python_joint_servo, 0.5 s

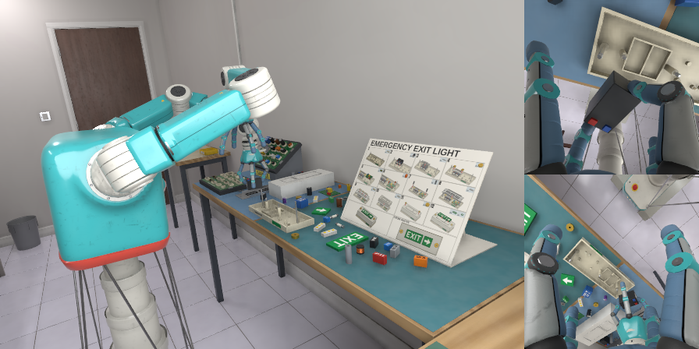R joints 109 36 -70 91 111 -97 -10, 417 -39 306, 0 0 -100, 0 100 0, 126, tips 0 -73 123, 72 0 123, 0 72 123, -72 0 123. L joints 112 39 -116 81 -57 63 21, 531 156 134, 0 1 -100, 89 -46 -1, 52, tips 0 32 122, 84 0 118, 0 -33 122, -80 0 120. Torso joints 378. Base. Camera -19 -1034 486, 43 87 -25, 88 -47 -11
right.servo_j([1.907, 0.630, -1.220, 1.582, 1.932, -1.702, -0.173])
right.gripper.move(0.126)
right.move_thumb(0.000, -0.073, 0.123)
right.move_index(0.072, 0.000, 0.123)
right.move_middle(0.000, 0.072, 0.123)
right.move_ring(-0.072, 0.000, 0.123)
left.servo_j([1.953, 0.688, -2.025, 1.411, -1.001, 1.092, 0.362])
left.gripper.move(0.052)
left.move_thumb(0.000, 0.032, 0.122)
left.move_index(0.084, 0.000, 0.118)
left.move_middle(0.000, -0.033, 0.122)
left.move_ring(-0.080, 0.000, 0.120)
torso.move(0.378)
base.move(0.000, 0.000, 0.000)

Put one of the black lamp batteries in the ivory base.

right.servo_j([1.907, 0.631, -1.219, 1.584, 1.933, -1.701, -0.171])
left.servo_j([1.825, 0.460, -2.029, 1.075, -0.952, 1.099, 0.532])
left.gripper.move(0.037)
left.move_thumb(0.000, -0.001, 0.105)
left.move_index(0.085, 0.000, 0.118)
left.move_middle(0.000, 0.010, 0.095)
left.move_ring(-0.079, 0.000, 0.120)
